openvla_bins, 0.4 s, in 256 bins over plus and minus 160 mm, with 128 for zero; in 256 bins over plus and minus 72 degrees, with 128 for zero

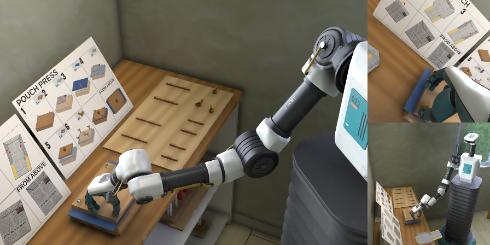R -221 245 1497, 2 78 63, -93 -22 29, 45, tips 13 14 125, 24 73 125, 6 74 125, -10 40 66, -22 39 60. Base. Camera 2001, -1 -77 -63

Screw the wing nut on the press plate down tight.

119 120 139 128 128 128 74 129 132 127 128 128 128 128 128 128 128 128 128 128 128 128 128 128 128
